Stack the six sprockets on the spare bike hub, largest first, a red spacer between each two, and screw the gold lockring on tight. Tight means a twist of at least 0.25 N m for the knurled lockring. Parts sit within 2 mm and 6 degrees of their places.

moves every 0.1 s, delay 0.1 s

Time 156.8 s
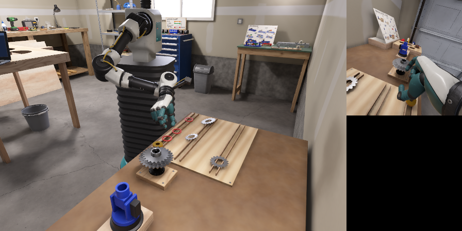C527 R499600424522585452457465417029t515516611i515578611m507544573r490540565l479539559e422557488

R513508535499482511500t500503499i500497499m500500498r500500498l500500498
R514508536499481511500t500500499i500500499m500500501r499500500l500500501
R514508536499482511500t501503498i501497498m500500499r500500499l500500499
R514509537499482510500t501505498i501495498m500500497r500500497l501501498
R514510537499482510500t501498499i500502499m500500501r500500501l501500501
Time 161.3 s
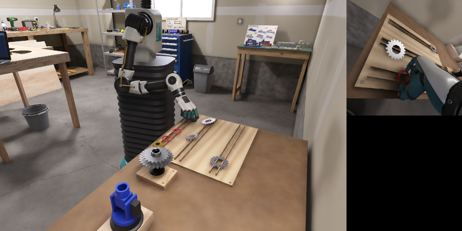C527 R522628490500600500565500424024t516520606i517573607m506544572r490540564l479539558e432593536

Ri500497500m500500497r500500497l501501497
R500498501m500500497
R500496501m500500497r500500497
R500493501m500500497r500501498l500501498
R500491500t501504499i501494498
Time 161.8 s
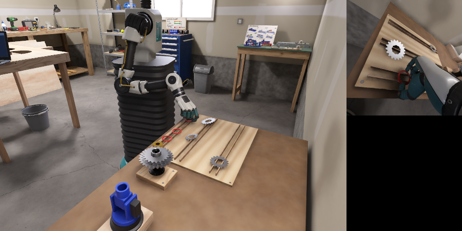C527 R522627490500600500565500424023t516520606i516574608m506544568r490540561l479540555e432593536

R501488500t501505499m500501497r500501498
R501487501t501506499i501493498r500501498l500501498
R501486501m500501497r500501498
R501486501r500501498
Rl500500499
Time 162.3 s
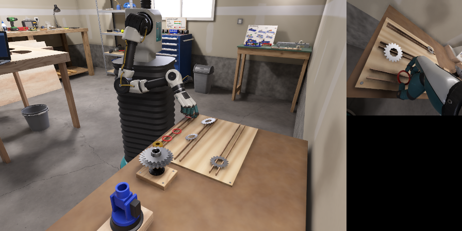C527 R522622490500600500565500424024t517520607i517573607m506545564r490542558l478542552e432593534

R501495501
Rm500500499r499501499
hold
hold
R502489494500502501500
R504481485500504503500
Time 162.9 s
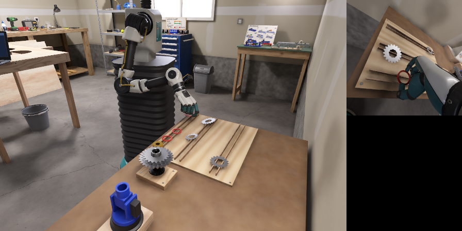C527 R522621490500600500565500424024t517520607i517572607m506545563r490543556l478542551e433592532

R506477470501507504500
R506481458501510505500
R504483448501512505500
R502485445500514505500
R499486444500515504500
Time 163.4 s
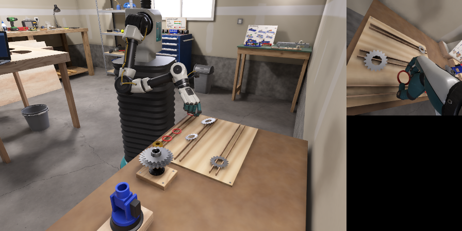C527 R524613475494600502555505416024t517520607i517572607m506545563r490543556l478542551e438587514

R496487444499516504500
R492487444499516503500
R490487445499516502500
R486487445498517501500
R484487446498518501500
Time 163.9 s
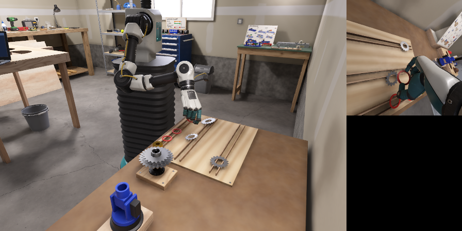C527 R521606445489599504529507404024t517520607i517572607m506545563r490543556l478542551e445572494

R481488447498519500500
R479487448498519499500
R476488450498519498500
R473488450498519498500
R470489453498520498500t500507498i501495499
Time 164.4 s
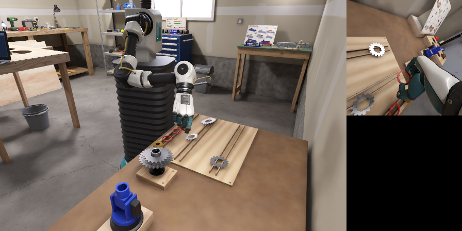C527 R511602419492600506497505400024t517520607i517572607m506545563r490543556l478542551e448562485

R469490456498520497500
R468492460498520497500
R467495464498519496500
R469498470498517496500
R472501475498515497500
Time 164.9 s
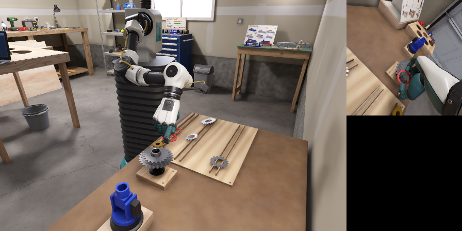C527 R497599400498600505468505405024t516520607i517573608m506545563r490543556l478542551e451557481

R478506482498512497500
R483510488498509498500
R490508495
hold
hold
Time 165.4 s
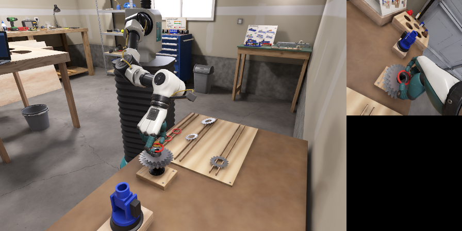C527 R488602391503600503452504412024t516520607i517573608m506545563r490543556l478542551e453555481

hold
R499498502
hold
R498497502
R498497502
hold
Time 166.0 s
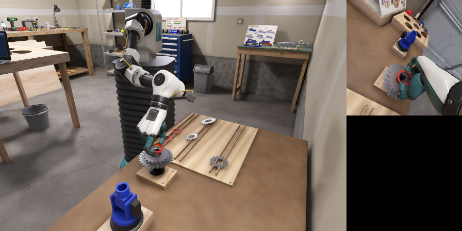C527 R487602391503600503452504412023t516520607i517573608m506545563r490543556l478542551e453555481

hold
R500500502500500503500
R501503503500500505500
R502505503
R501504503
R500502502
